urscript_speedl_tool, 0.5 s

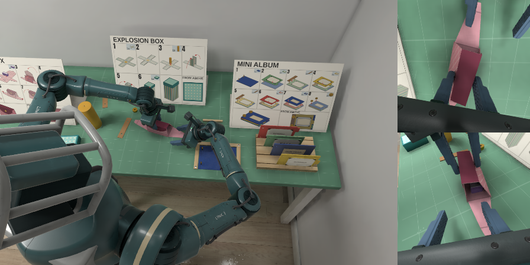R -122 1008 605, -75 61 26, 33 0 95, 63. L -208 987 658, 3 99 12, -33 13 -94, 34. Base. Camera 1056, -2 85 52, 100 3 0

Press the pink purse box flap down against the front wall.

speedl(in_tool([0.000, 0.000, 0.000, 0.00, 0.00, 0.00]), a=5) # right
rq_move(109) # right
speedl(in_tool([0.000, -0.018, 0.005, 0.18, 0.00, 0.00]), a=5) # left
rq_move(183) # left
set_base([0.000, 0.000, 0.000])
